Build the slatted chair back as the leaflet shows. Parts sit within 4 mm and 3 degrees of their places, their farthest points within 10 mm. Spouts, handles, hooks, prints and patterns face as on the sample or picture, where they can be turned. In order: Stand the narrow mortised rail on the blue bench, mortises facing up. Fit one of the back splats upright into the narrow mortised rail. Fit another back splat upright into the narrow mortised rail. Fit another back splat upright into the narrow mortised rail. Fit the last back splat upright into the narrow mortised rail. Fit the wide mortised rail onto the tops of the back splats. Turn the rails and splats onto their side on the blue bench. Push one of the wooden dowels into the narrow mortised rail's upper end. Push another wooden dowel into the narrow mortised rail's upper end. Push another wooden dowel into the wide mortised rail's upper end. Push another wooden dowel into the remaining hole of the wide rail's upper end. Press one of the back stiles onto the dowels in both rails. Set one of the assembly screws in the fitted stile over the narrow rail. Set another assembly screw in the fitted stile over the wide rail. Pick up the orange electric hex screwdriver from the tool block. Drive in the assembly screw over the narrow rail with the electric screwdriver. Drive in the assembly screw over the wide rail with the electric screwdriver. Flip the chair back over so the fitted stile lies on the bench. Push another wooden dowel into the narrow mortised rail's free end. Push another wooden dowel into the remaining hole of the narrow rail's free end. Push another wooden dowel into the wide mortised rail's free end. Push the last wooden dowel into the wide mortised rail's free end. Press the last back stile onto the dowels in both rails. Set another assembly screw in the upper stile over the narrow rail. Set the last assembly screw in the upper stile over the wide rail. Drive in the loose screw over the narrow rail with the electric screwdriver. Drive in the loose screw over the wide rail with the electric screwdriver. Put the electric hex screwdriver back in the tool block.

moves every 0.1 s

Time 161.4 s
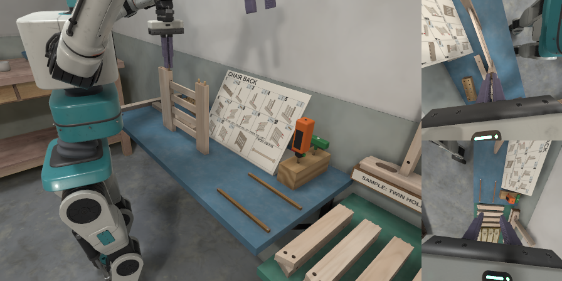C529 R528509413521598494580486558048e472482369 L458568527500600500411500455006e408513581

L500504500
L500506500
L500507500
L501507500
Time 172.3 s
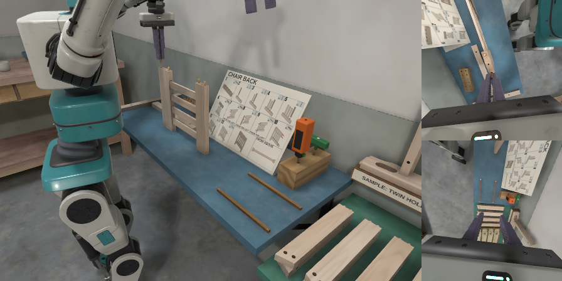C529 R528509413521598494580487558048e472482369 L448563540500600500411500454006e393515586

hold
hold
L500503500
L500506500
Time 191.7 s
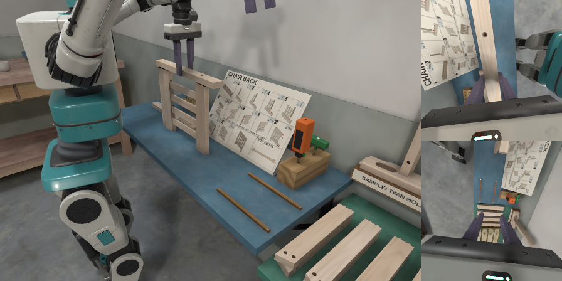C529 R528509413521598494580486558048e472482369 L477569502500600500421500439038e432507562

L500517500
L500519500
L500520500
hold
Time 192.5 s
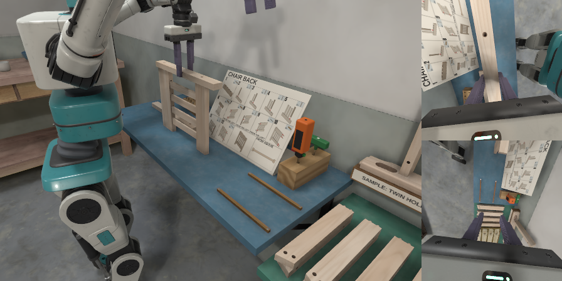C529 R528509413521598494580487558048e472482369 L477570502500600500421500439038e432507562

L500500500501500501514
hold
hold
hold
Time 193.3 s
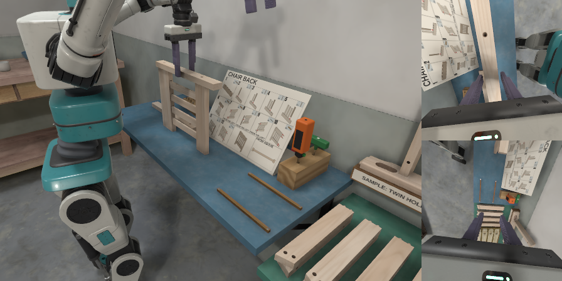C529 R528509413521598494580486558048e472482369 L477569502500600500421500439052e432507562

L497477504500500500470
L487481517
L477491530500500500460e472498524
L472497537500500500460e465502529
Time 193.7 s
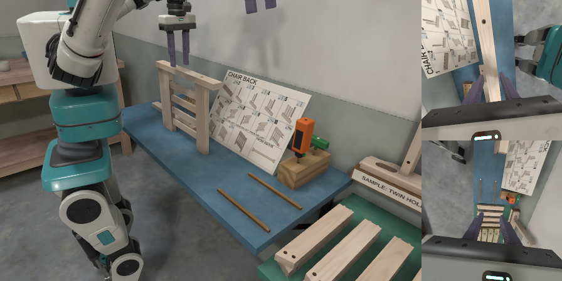C529 R528509413521598494580486558048e472482369 L470562511500600500421500439035e425505567

L471499538500500500460
L472499537500500501476
L473499536
L476500532
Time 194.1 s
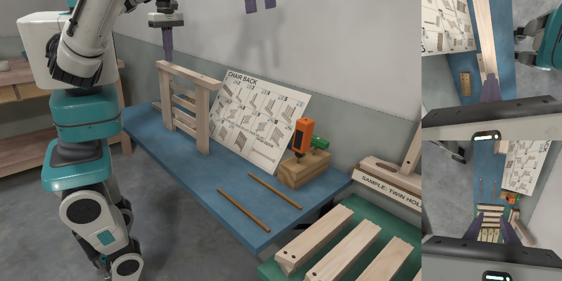C529 R528509413521598494580487558048e472482369 L458562528500600500421500439000e408509579

L480502525
L488507515
L495510507
L499507502500500500500
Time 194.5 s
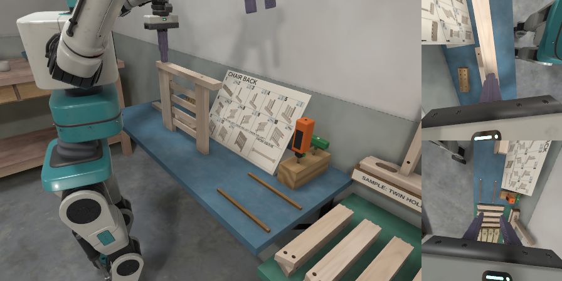C529 R528509413521598494580486558048e472482369 L453564533500600500421500439000e400513584

hold
hold
L500506500
L500511500
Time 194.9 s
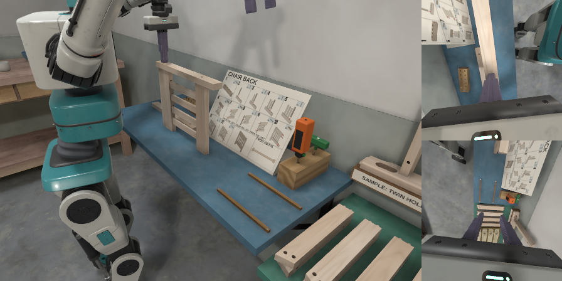C529 R528509413521598494580486558048e472482369 L453565533501600500421501439000e399513584

L500515500
L501517500e500503501
L500518500
L500519500
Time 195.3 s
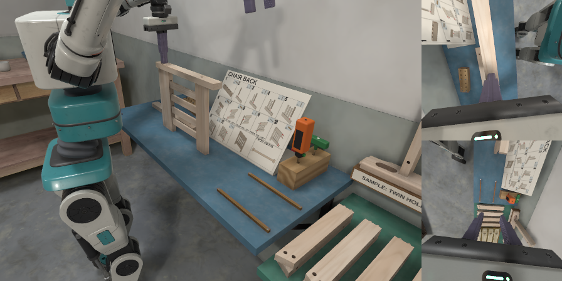C529 R528509413521598494580486558048e472482369 L453565533502600500421502439000e399513584

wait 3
L501520499
L501521499
L501522499
L501523499
hold
L501524499
hold
hold
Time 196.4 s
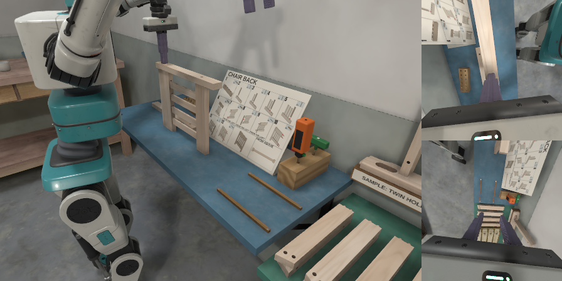C529 R528509413521598494580486558048e472482369 L453566534502600501421502439000e399513584

L501518499
L501512499
L501506499
L502499498
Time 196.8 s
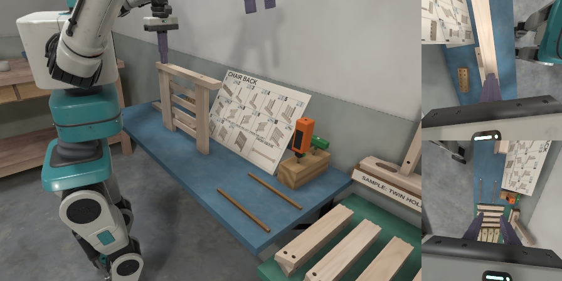C529 R528509413521598494580486558048e472482369 L453566534500600500421500439000e399513584

L506492492
L511486485
L519489475
L526496466e537485478
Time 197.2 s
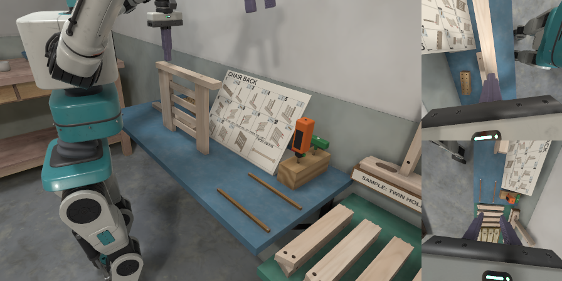C529 R528509413521598494580486558048e472482369 L458561527500600500421500439000e407509580

L530501462e540486474
L531501461e539489471
L530501460e537492469
L530501460e535493467
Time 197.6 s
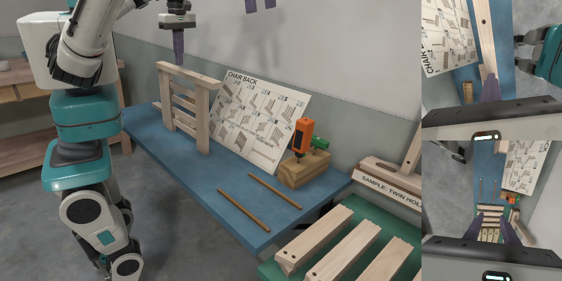C529 R528509413521598494580486558048e472482369 L471561510499600500421500439000e424504567

L530501461
L530501461500500499500
L530500461
L529500462
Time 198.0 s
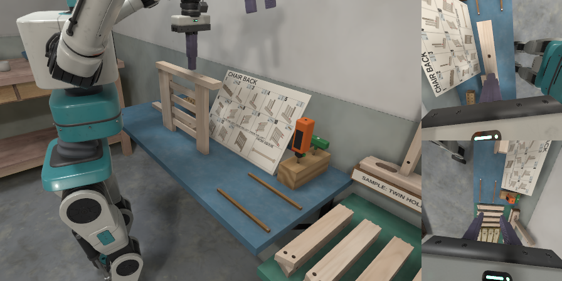C529 R528509413521598494580486558048e472482369 L486561490499600501421500439000e439502551

L525501467
L520503474
L513507484
L506510493
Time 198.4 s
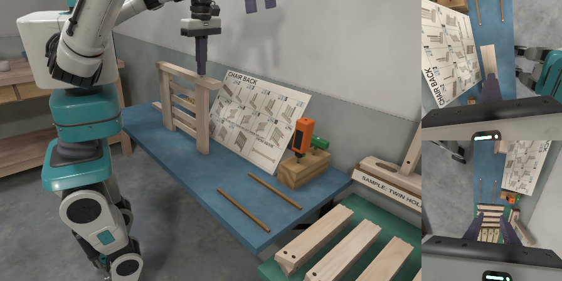C529 R528509413521598494580486558048e472482369 L493563481499600501421500439000e446504538

L502508499
hold
hold
hold
L500506500
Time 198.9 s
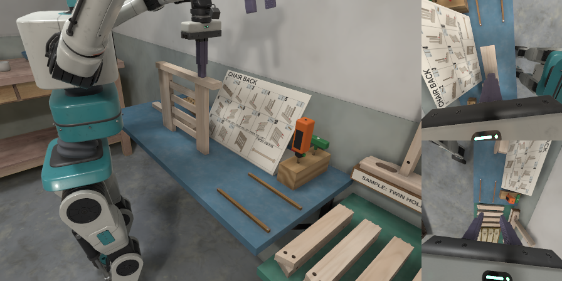C529 R528509413521598494580486558048e472482369 L494565480500600500421500439000e446505538

L500511500
L500514500
L500517501
L500517502
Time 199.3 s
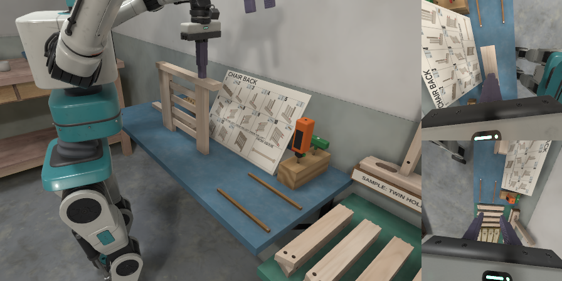C529 R528509413521598494580486558048e472482369 L494566480501600500421501439000e446505538

L499518502
hold
L499518502
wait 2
L499520502
L499521502
L499523502
L499525502
hold
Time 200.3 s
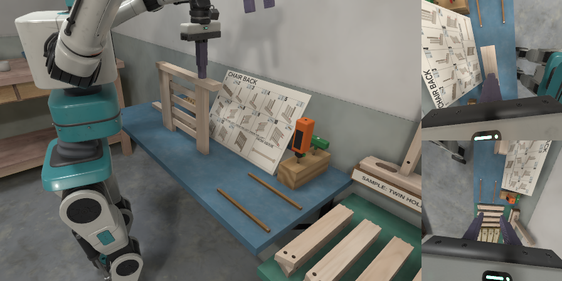C529 R528509413521598494580486558048e472482369 L494566480502600500421501439000e446505538

hold
hold
L500518502
L500512502
L499505502
